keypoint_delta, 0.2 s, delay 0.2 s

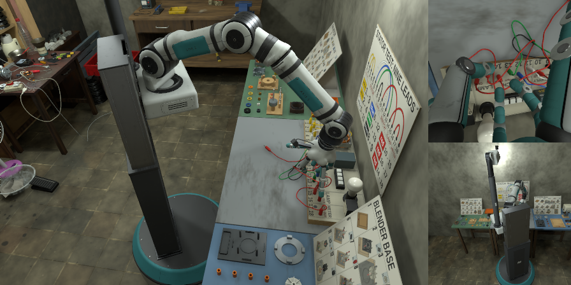R 300 867 824, -16 97 20, 92 7 39, 35, tips 0 -26 146, 113 -36 130, 15 21 146, -15 21 146, -111 -36 131. Base. Camera 1017, -5 66 75, 100 7 0

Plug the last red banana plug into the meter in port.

R450513600500498522516508467t500500500i499500501m500501500r500501500l498499499 B500500500
